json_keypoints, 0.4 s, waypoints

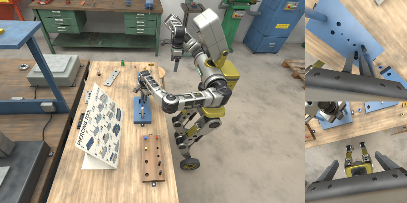R 276 -45 333, 0 0 -100, 0 -100 0, 110. L 464 15 77, 0 0 -100, 49 -87 0, 19. Base. Camera 507 833 921, -9 -68 -73, -100 7 5
{"right": {"points": [275.9, -44.9, 453.1, 275.9, 20.2, 333.1, 275.9, -109.8, 333.1]}, "left": {"points": [463.2, 14.4, 197.3, 473.0, -2.2, 77.3, 454.0, 31.4, 77.3]}, "base": [0.0, 0.0, 0.000]}

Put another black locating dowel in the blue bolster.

{"right": {"points": [275.8, -44.8, 453.1, 275.8, 20.2, 333.1, 275.8, -109.8, 333.1]}, "left": {"points": [449.1, 56.8, 222.5, 458.9, 40.1, 102.5, 439.9, 73.7, 102.6]}}
